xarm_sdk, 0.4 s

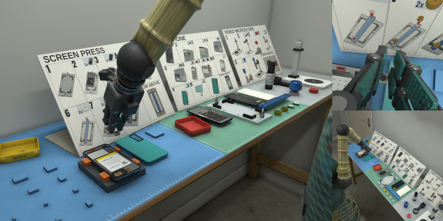R 690 -81 940, 50 -24 -83, -43 -90 0, 14. Base. Camera 250 504 1262, 40 -84 -37, -90 -43 0
arm.set_servo_cartesian([690.1, -80.7, 940.0, 179.9, -33.9, -25.6])
arm.set_gripper_position(105)
base.move(0.0, 0.0, 0.0)

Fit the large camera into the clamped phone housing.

arm.set_servo_cartesian([703.2, -40.2, 928.6, 180.2, -34.9, -21.6])
arm.set_gripper_position(77)
